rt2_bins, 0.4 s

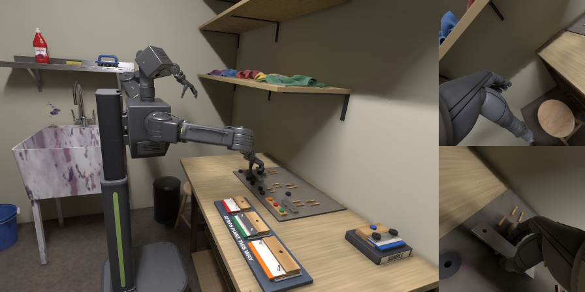R 599 -107 25, 2 0 -100, 100 -7 2, 31, tips 13 17 104, 20 61 105, 5 61 106, -8 34 55, -18 33 50. L 378 449 372, 0 0 -100, -100 0 0, 81, tips 13 10 103, 18 -89 104, 3 -90 105, -11 -90 102, -24 -88 86. Base. Camera -81 -1096 559, 39 86 -31, 92 -40 6

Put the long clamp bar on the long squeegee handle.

0 128 128 128 128 128 128 222 128 129 128 128 126 128 128 125 127 128 128 128 128 128 128 128 128 128 128 128 128 0 128 128 128 128 128 128 128 128 128 128 128 128 128 128 128 128 128 128
